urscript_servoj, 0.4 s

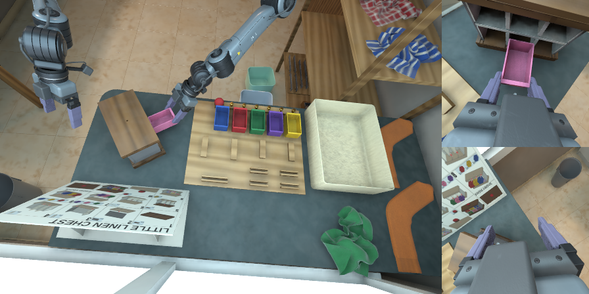R joints -21 26 -5 125 18 -84 40, 385 -375 219, 36 -31 -88, -65 -76 0, 94. L joints 14 23 -64 89 -24 -28 22, 333 -64 61, 21 -61 -76, -94 -33 0, 57. Torso joints 580. Base. Camera 792 -10 796, -36 14 -92, 20 98 7
servoj([-0.3609, 0.4538, -0.0910, 2.1776, 0.3164, -1.4645, 0.7050]) # right
rq_move(0) # right
servoj([0.2385, 0.4064, -1.1253, 1.5542, -0.4148, -0.4928, 0.3878]) # left
rq_move(101) # left
set_torso([0.580])
set_base([0.000, 0.000, 0.0000])

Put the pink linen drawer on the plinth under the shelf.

servoj([-0.3605, 0.4528, -0.0894, 2.1774, 0.3159, -1.4646, 0.7034]) # right
servoj([0.2512, 0.3728, -1.1275, 1.5296, -0.4223, -0.5110, 0.3923]) # left
rq_move(108) # left
set_base([0.000, 0.000, -0.0001])
